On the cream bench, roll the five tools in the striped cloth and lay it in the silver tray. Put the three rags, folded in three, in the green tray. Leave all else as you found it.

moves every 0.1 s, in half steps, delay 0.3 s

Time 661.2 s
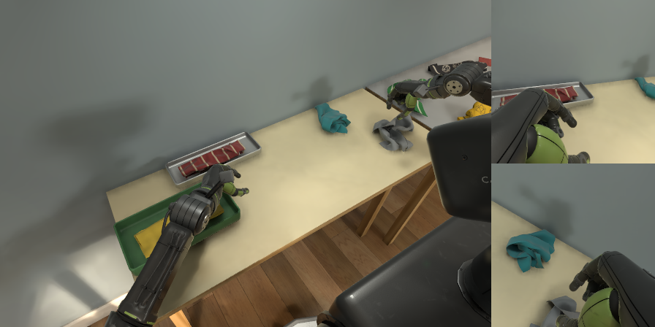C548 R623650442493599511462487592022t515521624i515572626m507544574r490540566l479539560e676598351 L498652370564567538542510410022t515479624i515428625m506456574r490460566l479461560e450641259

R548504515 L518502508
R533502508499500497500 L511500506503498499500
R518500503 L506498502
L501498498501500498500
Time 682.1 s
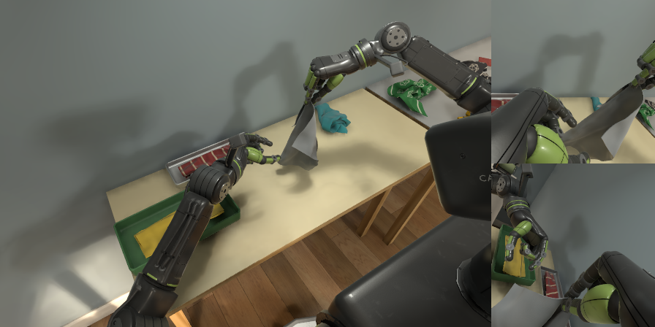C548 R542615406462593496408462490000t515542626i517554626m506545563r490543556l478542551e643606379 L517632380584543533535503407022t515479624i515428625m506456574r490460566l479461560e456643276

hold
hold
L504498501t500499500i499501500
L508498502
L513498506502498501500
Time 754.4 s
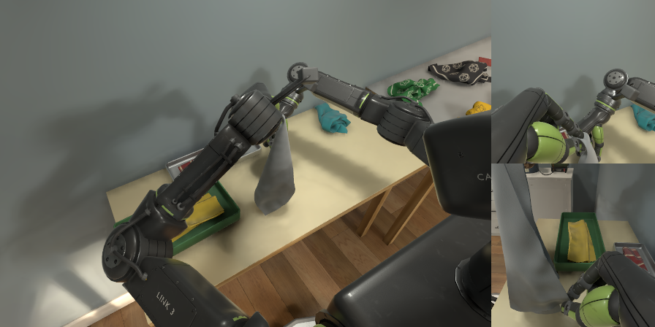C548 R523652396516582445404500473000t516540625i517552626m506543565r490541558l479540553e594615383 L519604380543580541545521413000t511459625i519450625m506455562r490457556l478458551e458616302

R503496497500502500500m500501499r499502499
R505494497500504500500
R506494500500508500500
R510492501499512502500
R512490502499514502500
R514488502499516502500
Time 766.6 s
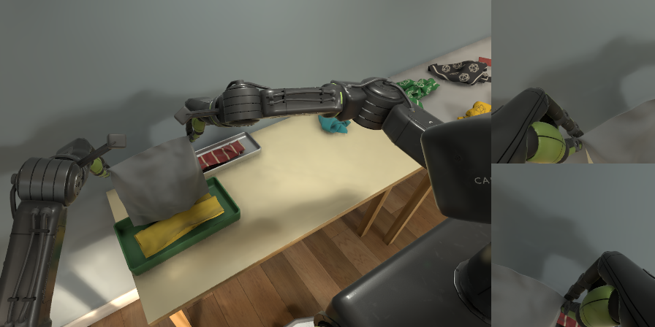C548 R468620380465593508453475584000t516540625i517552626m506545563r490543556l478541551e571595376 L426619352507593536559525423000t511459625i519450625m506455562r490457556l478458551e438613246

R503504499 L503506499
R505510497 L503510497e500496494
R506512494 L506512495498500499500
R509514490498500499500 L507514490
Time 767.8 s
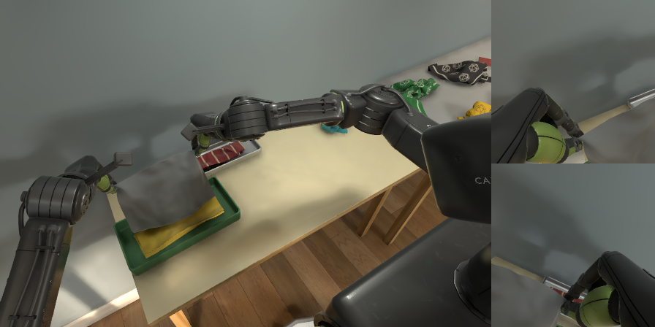C548 R471628375467594505451479585000t516540625i517552626m506545563r490543556l478542551e572600377 L429627347510594532558520421000t511459625i519450625m506455562r490457556l478458551e439613240

R511520485495498496500 L511520485495500496500
R512518487 L511518485497500497500
R511518487496500499500 L511516485496502499500
R511518487497498497500 L511518485496502499500
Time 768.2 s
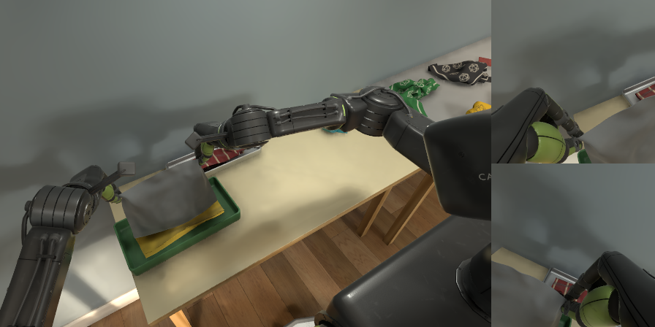C548 R473632372469595501450482585000t516540625i517552626m506545563r490543556l478542551e573601377 L430631344511595529558517420000t511459625i519450625m506455562r490457556l478458551e439612237

R511518487497498497500 L511518487497502497500
R511520487496498499500 L511518487497500497500
R511520487496500499500 L511520487496500499500
R511520487497500497500 L511520487496502499500
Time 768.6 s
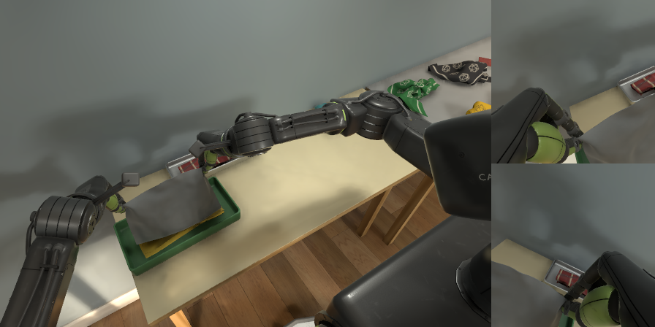C548 R475637368471596498449486585000t516540625i517552626m506545563r490543556l478541551e574604377 L432636340514596526557513419000t511459625i519450625m506455562r490457556l478458551e440611233

R509520486497498497500 L510520488496502499500
R508516488e498504499 L507516490496500499500
R507512492498500499500e498504499 L507512492
R506508494498500499500e500504500 L507510492499500497500
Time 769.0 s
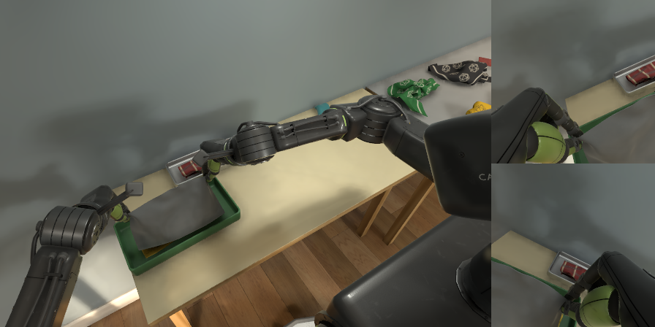C548 R477642365473596495448490585000t516540625i517552626m506545563r490543556l478541551e574607377 L434641337516596523557510418000t511459625i519450625m506455562r490457556l478458551e441611231

R506506495 L504506495
L503502497
hold
hold
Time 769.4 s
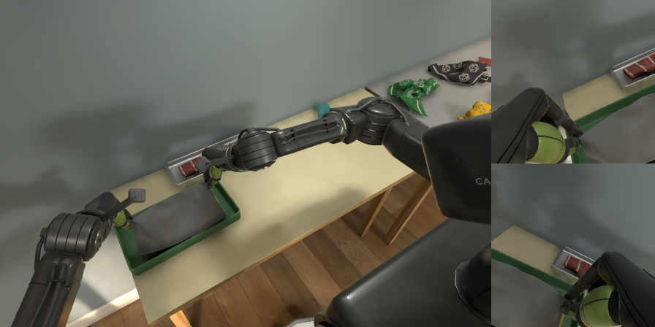C548 R478645364474596494448491585000t516540625i517552626m506545563r490543556l478541551e575608377 L435644335517596521557508418000t511459625i519450625m506455562r490457556l478458551e441611229

hold
hold
R502498501 L501498503499502502500
R499500504498500499500 L500498508
R498500506497502497500 L496498511498502499500
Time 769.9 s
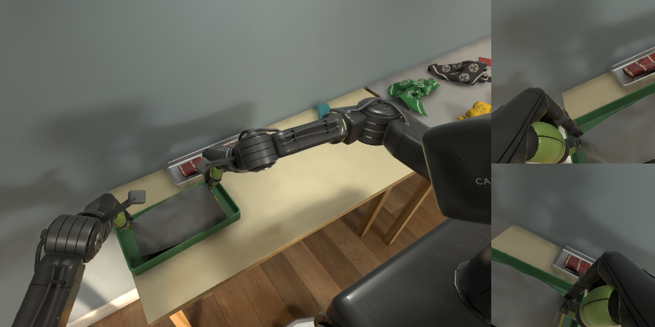C548 R478646364474596494448491585000t516540625i517552626m506545563r490543556l478542551e575608377 L435645335517596521557508418000t511459625i519450625m506455562r490457556l478458551e441611229

R498502508 L493500515496504499500
R494502511499502497500 L493502517496506501500
R493504515497502497500 L491504520496506501500
R493504515497502497500 L489504522496504501500
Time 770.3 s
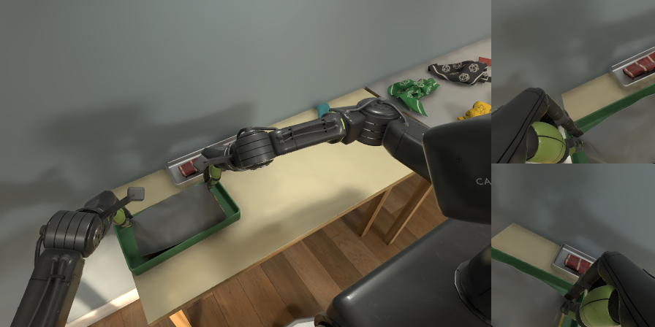C548 R477646365475597492448493585000t516540625i517552626m506545563r490543556l478542551e574608377 L434645337517596520555507417000t511459625i519450625m506455562r490457556l478458551e441613231

R493506515499504497500 L491504522496504501500
R493506515499504497500 L491506522496504501500
R493508515497504497500 L489508522498504499500
R493508515 L490508520498504499500
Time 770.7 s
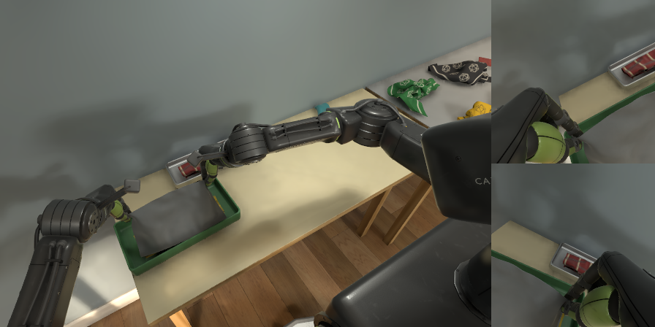C548 R476648367477597491449496586000t516540625i517552626m506545563r490543556l478542551e573609376 L432646341518597516552505415000t511459625i519450625m506455562r490457556l478458551e440616237

R493508515498502499500 L491508520496504499500
R493510515498502499500 L491508520497504501500
R493512515499502497500 L491510520497504501500
R493512515 L492512518499502502500
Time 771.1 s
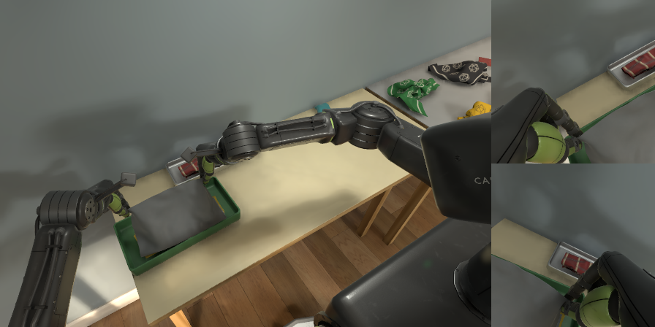C548 R473650371479597490451498587000t516540625i517552626m506545563r490543556l478541551e571609375 L429649346519597513549502413000t511458625i519450625m506455562r490457556l478458551e440618244

R493512515502502501500 L493512517
R493514515506502502500 L493512515503498503500
R494514513508502502500 L494514513506498506500
R496514511508502502500e493500496 L497514510506498506500
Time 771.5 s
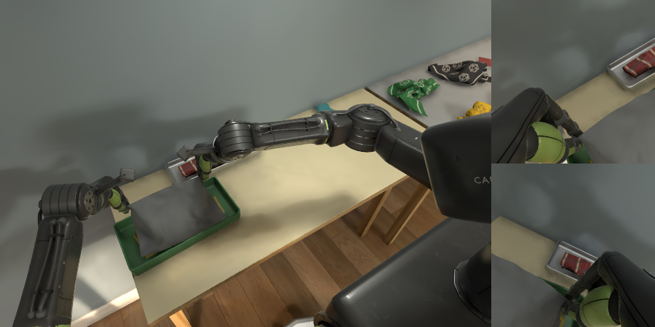C548 R471653374480597489452500588000t516540625i517552626m506545563r490543556l478542551e569610374 L427651350519598511547500412000t511458625i519450625m506455562r490457556l478458551e440620249

R498512508508502502500 L500512508507498504500
R498508506507502504500 L500508506507498504500
R499506504 L501506504
R501502503502500501500 L499500502501500503500
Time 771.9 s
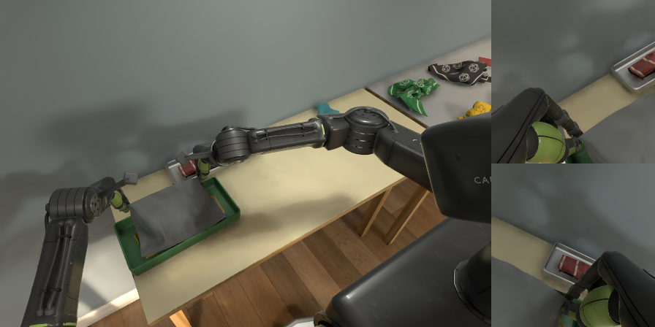C548 R469657378479598495454495589000t516540625i517552626m506545563r490543556l478541551e568611373 L424655354516598515548506413000t511458625i519450625m506455562r490457556l478458551e441622251

hold
hold
hold
hold
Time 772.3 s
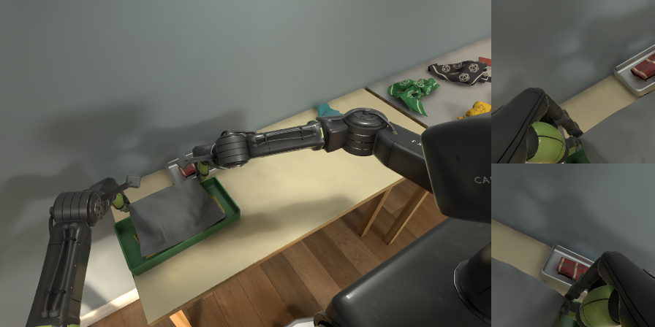C548 R469658379478597497454492589000t516540625i517552626m506545563r490543556l478542551e568612373 L424657355514597517549508413000t511458625i519450625m506455562r490457556l478458551e441624250

hold
L503498499
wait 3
R504500499502500501500 L503500499
R504504499 L503502499502498501500
R503508499504502501500 L503506497503498503500
R503508499506502502500 L505510497505498504500
R504510495508500502500 L506514495505498504500
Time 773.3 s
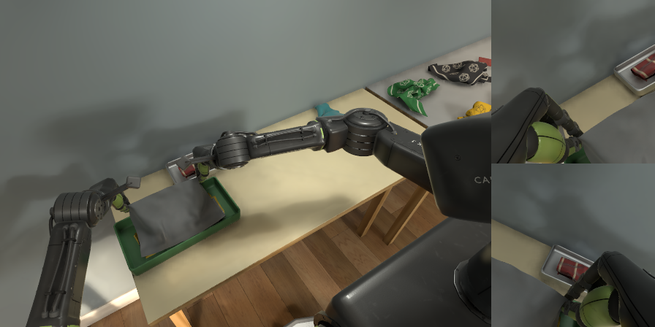C548 R469659379478597498454491588000t516540625i517552626m506545563r490543556l478541551e568612373 L424657355514597518549509413000t511458625i519450625m506455562r490457556l478458551e441624250

R506514495508500502500 L506514494505498504500
R508516496508502502500 L507514492505498506500
R506514494506502502500 L507514492505498504500
R507512492506500502500 L509514490505498504500
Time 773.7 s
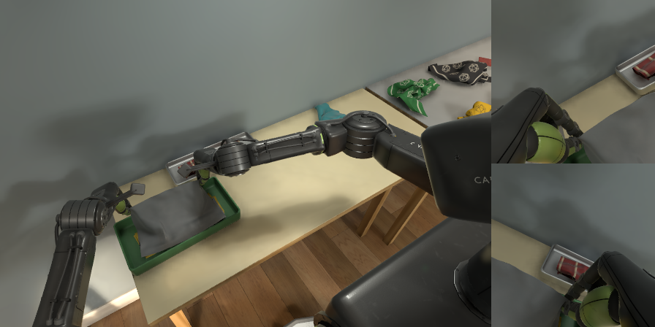C548 R469661378476597502455487588000t516540625i517552626m506545563r490543556l478542551e568614372 L424660354511597521550513414000t511458625i519450625m506455562r490457556l478458551e441625248

R507512490506500502500 L509512490505498504500
R510512488506502502500 L510510488503500503500
R511512487506502502500 L511512485503500503500
R511512485 L512510483503498503500
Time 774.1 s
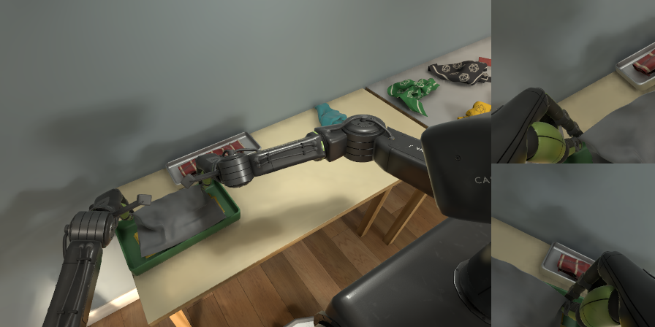C548 R470665377475597507455482588000t516540625i517552626m506545563r490543556l478542551e568616372 L425664352508597525551518416000t511458625i519450625m506455562r490457556l478458551e442626244

R512510481504500501500 L512510481503498503500e500492479
R512508481 L514510481503500503500
R514510481504502501500 L514510481503500503500
R514510483504502501500 L512508483
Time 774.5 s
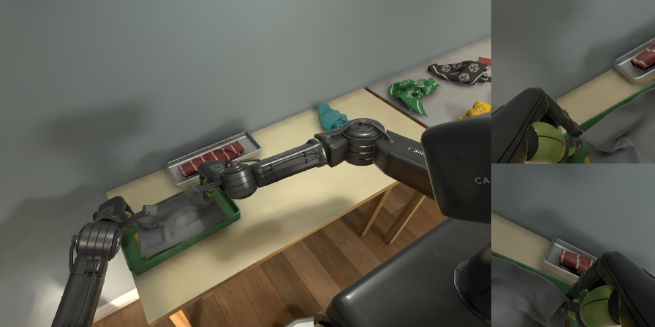C548 R472668374474596510456479587000t516540625i517552626m506545563r490543556l478541551e569618371 L427667349505596528551521417000t511459625i519450625m506455562r490457556l478458551e443626240

R512510481 L512508483501500503500
R512508483502500501500e497504497 L512508483501500503500
R512508483504500501500e499504497 L514508483502500501500
R512506483e499504497 L514506483502500501500
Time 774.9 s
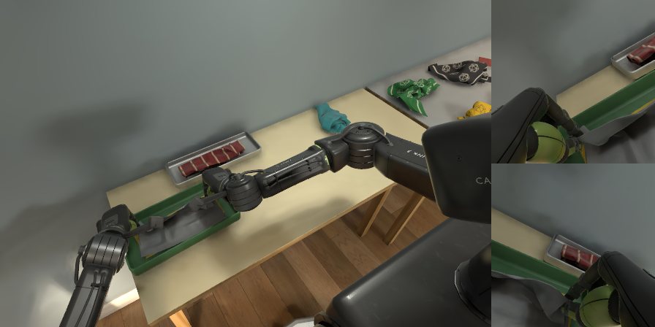C548 R474670370473595513457476587000t516540625i517552626m506545563r490543556l478542551e569621371 L429669346503595529551524417000t511459625i519450625m506455562r490457556l478458551e443625235

R514508483 L512508481502500501500
R512508483502500501500 L512506481
R512508483 L514506483502500501500
R511506485 L511504485
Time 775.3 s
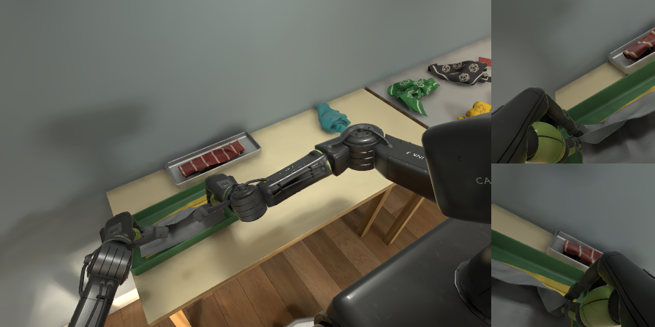C548 R476673367473595515457474587000t516540625i517552626m506545563r490543556l478541551e569622371 L431671342502595531550526417000t511459625i519450625m506455562r490457556l478458551e444624231

R510504488 L508504488
R507502490501502503500 L509502492502500501500
R506500494 L506500494
R504498495500500500500 L504500495
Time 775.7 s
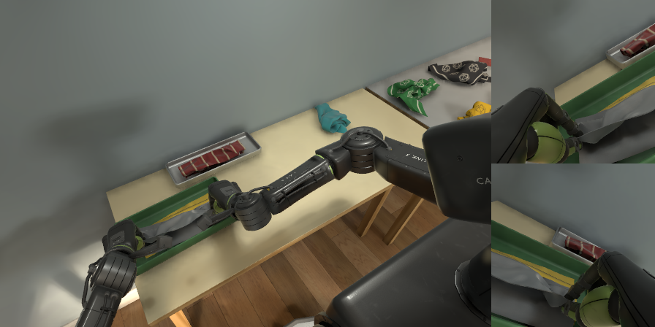C548 R478674363473595516457473587000t516540625i517552626m506545563r490543556l478541551e570624370 L433673339502595532550526418000t511459625i519450625m506455562r490457556l478458551e445623227

hold
R503498499
hold
hold
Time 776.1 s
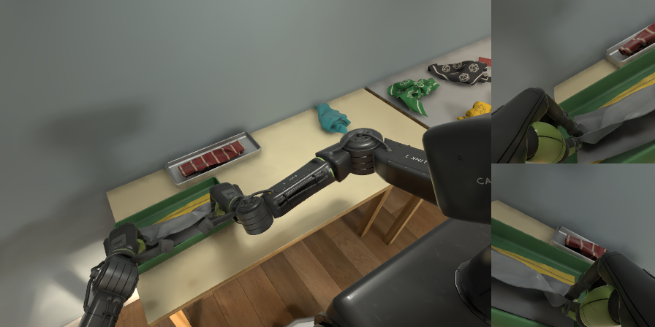C548 R479675362472595516458473587000t516540625i517552626m506545563r490543556l478541551e570625370 L434674337502595533550527418000t511459625i519450625m506455562r490457556l478458551e445623226

R502494501 L503492499
R502488501 L503488499499498502500
R501482503500498500500 L502482501497498501500
R501480504498498499500 L503478505
R498476508 L500474506498500499500
R497472510496498499500e500478508 L498472508496500499500
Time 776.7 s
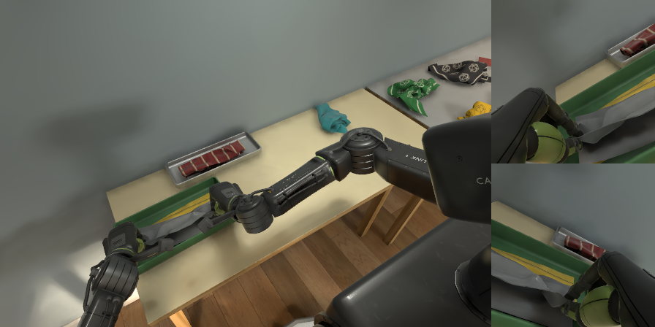C548 R479674362472595516458473587000t516540625i517552626m506545563r490543556l478542551e570624370 L434673337501595532551527418000t511459625i519450625m506455562r490457556l478458551e445622226

R497472510494498498500 L495474509494500498500
R496474511494498498500 L496476511495500496500
R493478515495498496500 L496476513495500496500
R493478517493498496500 L493476517493502496500
